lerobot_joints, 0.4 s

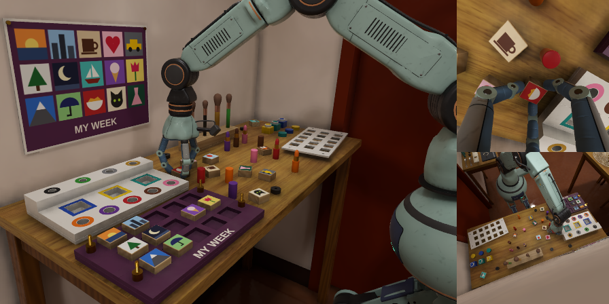R joints -8 41 76 -2 51 -67, 572 84 22, 1 0 -100, 24 97 0, 38, tips 0 -25 146, 25 14 146, -24 14 147. Torso joints 192. Base. Camera 116 808 370, 38 -86 -33, -91 -42 4
{"j1.pos": -8.0, "j2.pos": 41.5, "j3.pos": 76.3, "j4.pos": -2.0, "j5.pos": 51.3, "j6.pos": -67.1, "grip.pos": 27, "thumb_x.pos": 0.0, "thumb_y.pos": -24.5, "thumb_z.pos": 145.9, "index_x.pos": 24.7, "index_y.pos": 14.0, "index_z.pos": 146.4, "middle_x.pos": -24.4, "middle_y.pos": 13.7, "middle_z.pos": 146.5, "t1.pos": 192.3, "forward.pos": 0.0, "left.pos": 0.0, "turn_left.pos": 0.0}

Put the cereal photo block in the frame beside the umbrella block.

{"j1.pos": -8.9, "j2.pos": 37.7, "j3.pos": 77.2, "j4.pos": -2.1, "j5.pos": 54.2, "j6.pos": -68.1, "grip.pos": 15, "thumb_x.pos": 0.0, "thumb_y.pos": -20.8, "thumb_z.pos": 144.7, "index_x.pos": 18.4, "index_y.pos": 10.5, "index_z.pos": 143.8, "middle_x.pos": -17.4, "middle_y.pos": 10.7, "middle_z.pos": 144.5, "t1.pos": 192.3, "forward.pos": 0.0, "left.pos": 0.0, "turn_left.pos": 0.0}
